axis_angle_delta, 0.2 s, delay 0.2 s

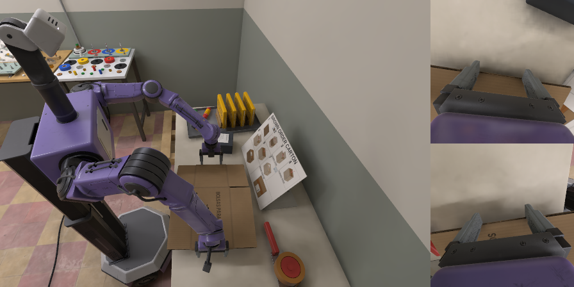R 399 -465 67, -1 -3 -100, -94 35 0, 94. L 564 -29 60, -3 -8 -100, 94 -35 0, 94. Base. Camera 308 -708 961, 26 64 -72, 93 -37 1

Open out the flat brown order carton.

right position: 1.6 3.2 6.1; rotation: 0.94 -0.34 0.06 9.4
left position: -0.9 -1.5 5.5; rotation: -0.94 0.35 0.05 7.5
base: 0.0 0.0 0.0
